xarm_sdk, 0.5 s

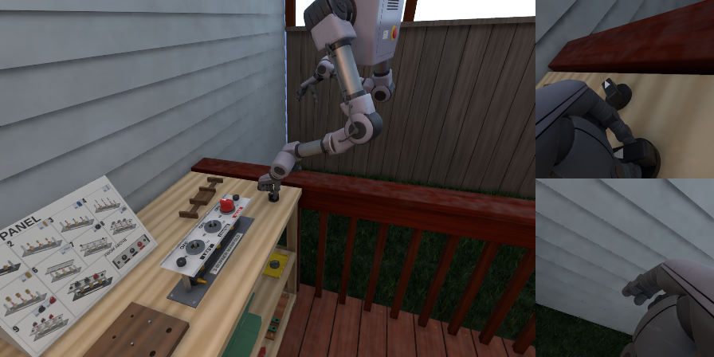R 399 -330 285, 0 0 -100, 100 0 0, 96, tips 15 -12 123, 26 105 124, 5 106 125, -16 106 122, -40 102 103. L 230 259 24, 0 0 -100, -93 36 0, 4, tips 14 -32 124, 21 -58 126, 5 -44 72, -11 -40 64, -27 -38 57. Base. Camera -384 1082 686, 53 -69 -49, -80 -59 -4
right.set_servo_cartesian([399.3, -330.0, 285.2, -179.7, 0.0, 90.2])
right.set_gripper_position(850)
right.move_thumb(15.0, -12.1, 123.1)
right.move_index(25.9, 105.4, 124.4)
right.move_middle(5.0, 106.3, 125.3)
right.move_ring(-16.1, 106.2, 121.7)
right.move_little(-39.7, 102.0, 103.2)
left.set_servo_cartesian([230.3, 258.7, 24.1, -179.9, -0.2, -111.3])
left.set_gripper_position(37)
left.move_thumb(13.7, -31.9, 124.4)
left.move_index(21.4, -58.5, 125.7)
left.move_middle(5.0, -43.6, 71.9)
left.move_ring(-11.4, -40.2, 64.1)
left.move_little(-27.1, -37.5, 57.4)
base.move(0.0, 0.0, 0.0)

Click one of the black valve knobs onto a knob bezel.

right.set_servo_cartesian([399.3, -330.0, 285.3, -179.7, 0.0, 90.2])
right.move_thumb(15.0, -12.0, 123.1)
left.set_servo_cartesian([245.4, 296.4, 84.4, -179.2, 1.7, -119.5])
left.set_gripper_position(0)
left.move_thumb(18.3, -54.2, 116.9)
left.move_index(19.5, -37.1, 116.4)
left.move_middle(5.0, -43.6, 67.2)
left.move_ring(-11.4, -40.2, 58.8)
left.move_little(-27.1, -37.5, 53.9)
base.move(0.0, -0.1, 0.0)
